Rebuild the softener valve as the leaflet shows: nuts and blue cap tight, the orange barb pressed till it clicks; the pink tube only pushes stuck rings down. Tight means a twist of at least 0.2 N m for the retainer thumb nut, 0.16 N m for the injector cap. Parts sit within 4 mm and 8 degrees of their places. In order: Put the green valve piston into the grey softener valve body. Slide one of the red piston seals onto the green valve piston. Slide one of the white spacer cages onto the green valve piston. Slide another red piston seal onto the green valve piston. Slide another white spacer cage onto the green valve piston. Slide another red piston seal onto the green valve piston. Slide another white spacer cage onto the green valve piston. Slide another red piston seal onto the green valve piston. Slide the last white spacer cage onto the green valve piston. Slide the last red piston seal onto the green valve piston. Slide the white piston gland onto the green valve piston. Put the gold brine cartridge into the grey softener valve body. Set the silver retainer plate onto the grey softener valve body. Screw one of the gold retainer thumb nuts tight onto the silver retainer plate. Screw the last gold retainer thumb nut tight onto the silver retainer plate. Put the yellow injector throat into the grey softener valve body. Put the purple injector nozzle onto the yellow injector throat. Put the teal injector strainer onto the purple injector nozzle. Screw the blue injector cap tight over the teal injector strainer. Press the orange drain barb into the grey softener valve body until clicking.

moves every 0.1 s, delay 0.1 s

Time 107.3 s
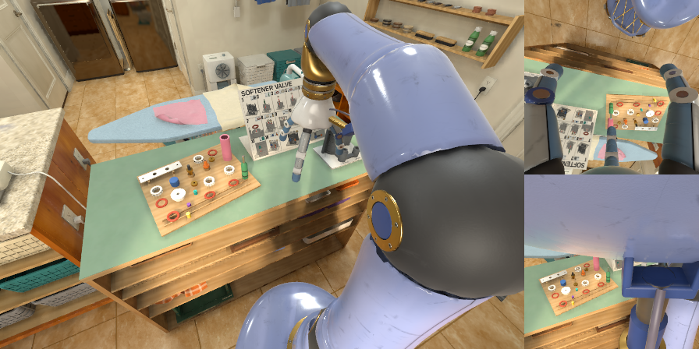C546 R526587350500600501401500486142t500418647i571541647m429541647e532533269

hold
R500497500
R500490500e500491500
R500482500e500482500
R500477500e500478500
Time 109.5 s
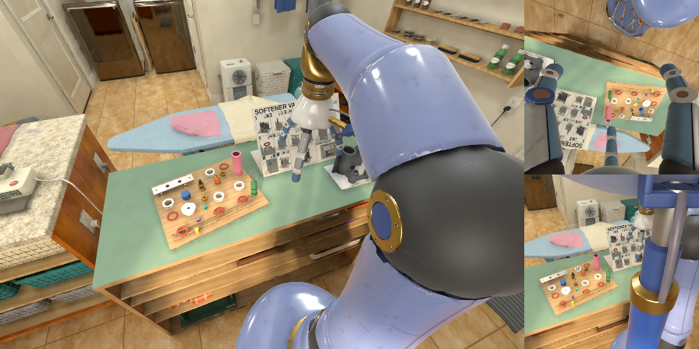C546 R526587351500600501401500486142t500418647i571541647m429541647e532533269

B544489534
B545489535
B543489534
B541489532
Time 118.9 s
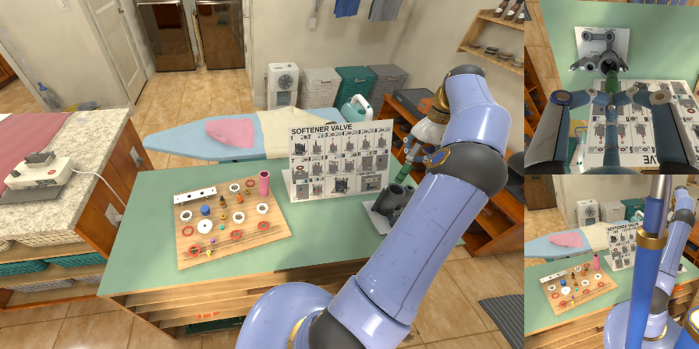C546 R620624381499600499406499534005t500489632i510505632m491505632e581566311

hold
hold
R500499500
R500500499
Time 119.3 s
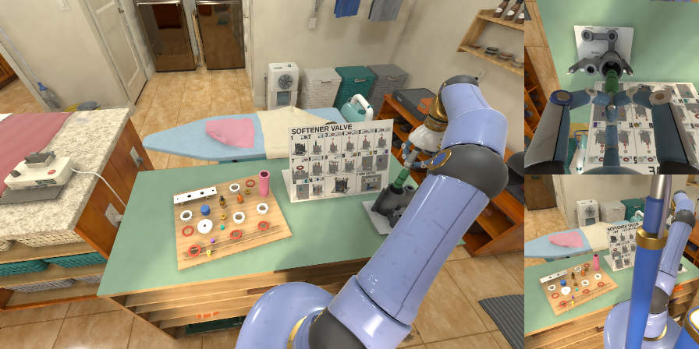C546 R621627381500600499406500534005t500489632i510505632m491505632e581566311

R500504496501500499500
R501510494
R500519495
R500528498
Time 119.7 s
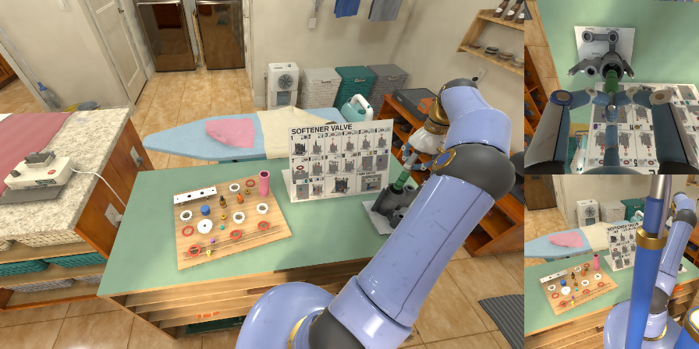C546 R621630380501600500406500534005t500489632i510505632m491505632e581564309

R500533499
R500533499
R499530500
R499527500
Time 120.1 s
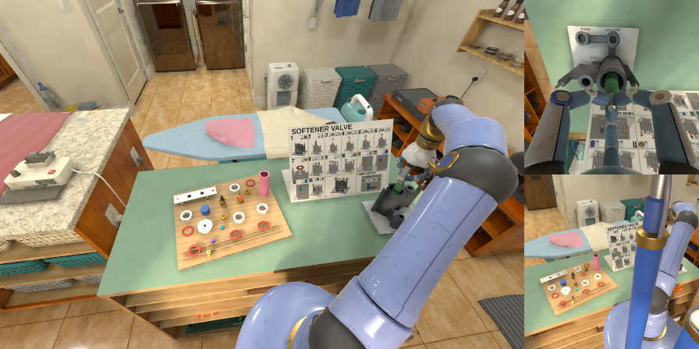C546 R621643379500600500406500534005t500489632i510505632m491505632e583566309

R499520500i494495495m506496496
R500513500
R500509500
R500509499
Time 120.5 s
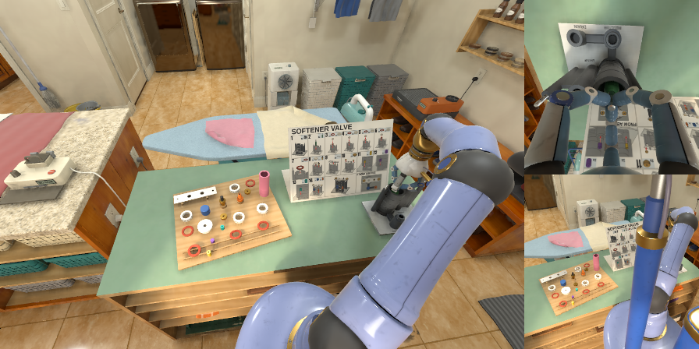C546 R621653380501600500406500535005t500489632i510505632m491505632e584569310

R500506499
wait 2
Rt500503498i494496496m504497497
Rt500501500i498499499m502499499
Rt500499500i501500500m499500500
Rt500499500i501501500m499501500
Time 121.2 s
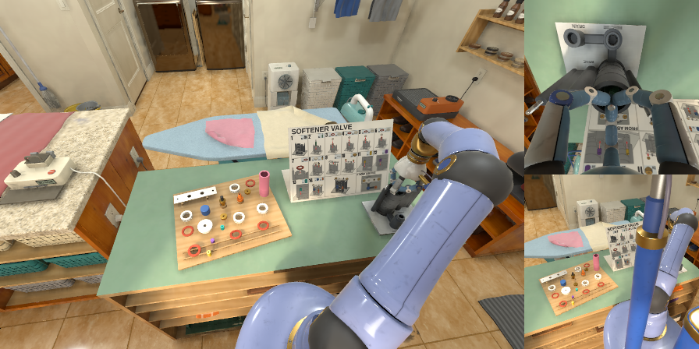C546 R621655379501600500406501535006t500488633i510505633m491505632e585569310

Rt500498500i502501500m498501500
Rt500498499
Rt500495500i504502500m495503500
Rt500490500i509505500m491506500
Rt500485501i513508500m486508500
Rt500485502i513508501m486508501
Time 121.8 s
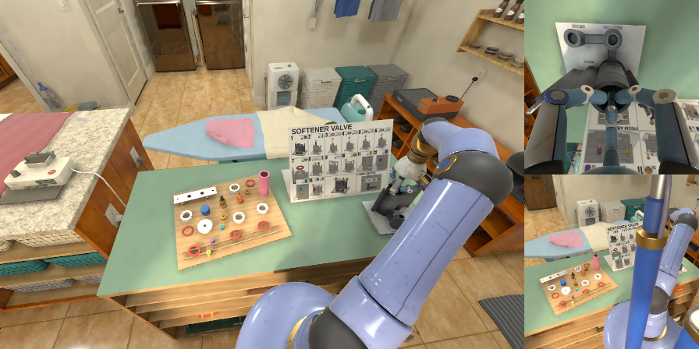C546 R621655379501600500406501535022t500480633i516509633m484509632e585569310

Rt500490501i509506500
Rt500495501
R500499500t500497501
R499487500t500498500i501501500m499501500
